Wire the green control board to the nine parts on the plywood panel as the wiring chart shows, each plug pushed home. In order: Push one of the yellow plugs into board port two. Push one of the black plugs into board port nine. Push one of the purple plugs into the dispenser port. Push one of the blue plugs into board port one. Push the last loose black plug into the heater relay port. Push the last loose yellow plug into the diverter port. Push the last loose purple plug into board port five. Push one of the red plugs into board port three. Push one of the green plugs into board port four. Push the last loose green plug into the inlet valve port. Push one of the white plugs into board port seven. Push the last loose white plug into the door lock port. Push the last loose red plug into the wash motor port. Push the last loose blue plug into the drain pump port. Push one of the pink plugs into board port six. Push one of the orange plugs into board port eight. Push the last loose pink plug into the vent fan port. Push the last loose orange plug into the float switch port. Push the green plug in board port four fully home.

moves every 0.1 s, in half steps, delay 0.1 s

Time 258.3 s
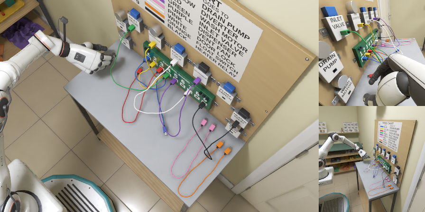C567 R441819448544571555576503436015t521541676i523592678m507562605r486557594l470555584e373720345

R563564479501488503500m498500500
R571540464501488503500m499500500
R573520453502490501500
R571508447500492500500i498501500m501500500
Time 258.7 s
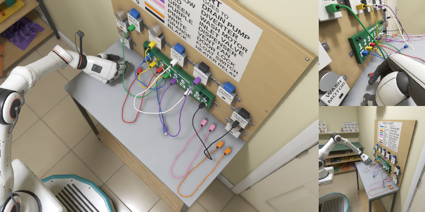C567 R453829444539571559581503442015t521541676i525592678m506562605r486557594l470555584e379722345

R565504445500494500500
R557502451
R545500459500498500500i499500500
R524500475i498500499
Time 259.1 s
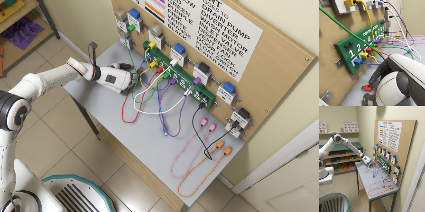C567 R466831434537571560584504445015t521541676i523592678m507562605r486557594l470555584e386718339

Rm501500500
Ri497500500
hold
Rm501500500
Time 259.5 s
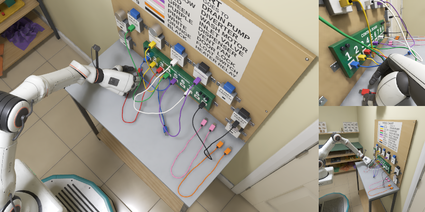C567 R468831432537571560584503446015t521541676i521592678m508562605r486557594l470555584e387717338

hold
hold
hold
hold
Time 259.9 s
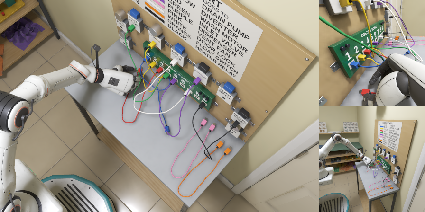C567 R468831432537571560584503445015t521541676i521592678m509562605r486557594l470555584e387717338

hold
R503498499
R508504507501498498500
R514512514501494498500
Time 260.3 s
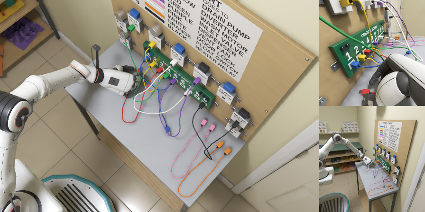C567 R469831432537571561584503446015t521541676i521592678m509562605r486557594l470555584e388718339

R511516511501494498500i499500499
R507514505
R502512501
R500514496
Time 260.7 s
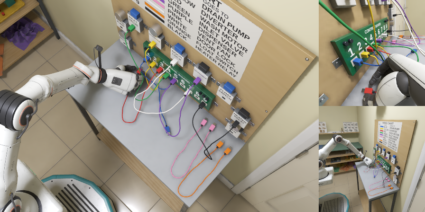C567 R470834435536570562585502448015t521541676i521592677m509562605r486557594l470555584e389720340

R500510496
hold
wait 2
R501498498t500504500i500497500
R503500499
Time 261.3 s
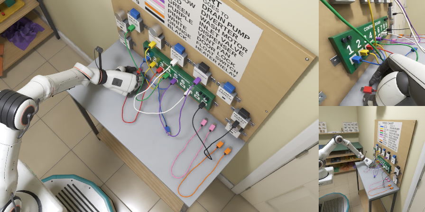C567 R470836434536570562585502448015t521541676i521592677m509562605r486557594l470555584e389722341

Rt500504500
Rt500504500i500497500
hold
Rt500504500i500497500
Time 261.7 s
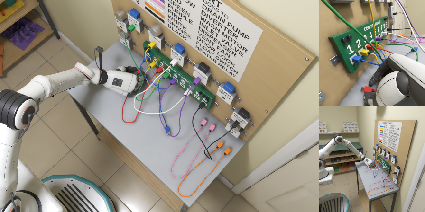C567 R471837435536570562585502448009t522545676i522589678m509562605r486557594l470555584e389722341

Rt499504500i500497500
R501498498
Rt499499500i500500501
Rt500505499i501495499m500500499r500500499
